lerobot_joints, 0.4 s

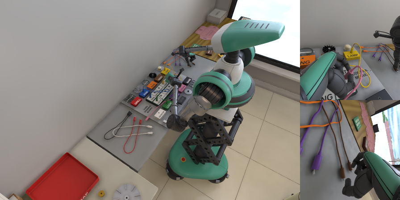R joints 41 56 -56 91 34 -114 99, 390 -430 849, -43 -6 -90, 14 -99 0, 19, tips 17 23 107, 17 71 108, 7 44 74, -10 40 66, -22 39 59. L joints 25 22 -61 107 11 -40 82, 403 -142 892, -4 -75 -66, -100 9 -5, 2, tips 17 -34 106, 19 -57 108, 6 -45 63, -10 -43 56, -22 -42 51. Torso joints 318. Base. Camera -98 951 1942, 37 -55 -75, -83 -56 0
{"right_j1.pos": 41.2, "right_j2.pos": 55.6, "right_j3.pos": -55.5, "right_j4.pos": 90.6, "right_j5.pos": 34.3, "right_j6.pos": -113.6, "right_j7.pos": 98.6, "right_grip.pos": 20, "right_thumb_x.pos": 16.8, "right_thumb_y.pos": 23.2, "right_thumb_z.pos": 106.6, "right_index_x.pos": 16.7, "right_index_y.pos": 71.2, "right_index_z.pos": 107.6, "right_middle_x.pos": 6.5, "right_middle_y.pos": 43.7, "right_middle_z.pos": 73.9, "right_ring_x.pos": -10.0, "right_ring_y.pos": 40.4, "right_ring_z.pos": 66.1, "right_little_x.pos": -21.6, "right_little_y.pos": 39.1, "right_little_z.pos": 59.2, "left_j1.pos": 25.1, "left_j2.pos": 22.4, "left_j3.pos": -60.5, "left_j4.pos": 107.1, "left_j5.pos": 11.3, "left_j6.pos": -39.9, "left_j7.pos": 81.9, "left_grip.pos": 2, "left_thumb_x.pos": 17.1, "left_thumb_y.pos": -34.4, "left_thumb_z.pos": 106.2, "left_index_x.pos": 18.7, "left_index_y.pos": -57.5, "left_index_z.pos": 107.7, "left_middle_x.pos": 6.3, "left_middle_y.pos": -44.8, "left_middle_z.pos": 62.8, "left_ring_x.pos": -9.9, "left_ring_y.pos": -43.3, "left_ring_z.pos": 55.8, "left_little_x.pos": -21.8, "left_little_y.pos": -41.5, "left_little_z.pos": 50.8, "t1.pos": 317.5, "forward.pos": 0.0, "left.pos": 0.0, "turn_left.pos": 0.0}

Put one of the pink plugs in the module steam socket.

{"right_j1.pos": 40.7, "right_j2.pos": 54.3, "right_j3.pos": -56.4, "right_j4.pos": 88.1, "right_j5.pos": 32.9, "right_j6.pos": -111.1, "right_j7.pos": 97.9, "right_grip.pos": 20, "right_thumb_x.pos": 16.3, "right_thumb_y.pos": 23.0, "right_thumb_z.pos": 107.1, "right_index_x.pos": 16.5, "right_index_y.pos": 71.2, "right_index_z.pos": 107.6, "right_middle_x.pos": 6.5, "right_middle_y.pos": 43.6, "right_middle_z.pos": 73.2, "right_ring_x.pos": -9.9, "right_ring_y.pos": 40.5, "right_ring_z.pos": 66.1, "right_little_x.pos": -21.3, "right_little_y.pos": 39.1, "right_little_z.pos": 59.2, "left_j1.pos": 23.8, "left_j2.pos": 22.8, "left_j3.pos": -60.6, "left_j4.pos": 106.4, "left_j5.pos": 10.3, "left_j6.pos": -38.2, "left_j7.pos": 81.8, "left_grip.pos": 0, "left_thumb_x.pos": 18.9, "left_thumb_y.pos": -44.6, "left_thumb_z.pos": 101.1, "left_index_x.pos": 20.1, "left_index_y.pos": -48.1, "left_index_z.pos": 102.1, "left_middle_x.pos": 6.3, "left_middle_y.pos": -44.8, "left_middle_z.pos": 62.7, "left_ring_x.pos": -10.1, "left_ring_y.pos": -43.5, "left_ring_z.pos": 55.7, "left_little_x.pos": -21.1, "left_little_y.pos": -40.7, "left_little_z.pos": 51.4, "t1.pos": 317.5, "forward.pos": 0.1, "left.pos": 0.1, "turn_left.pos": 0.0}
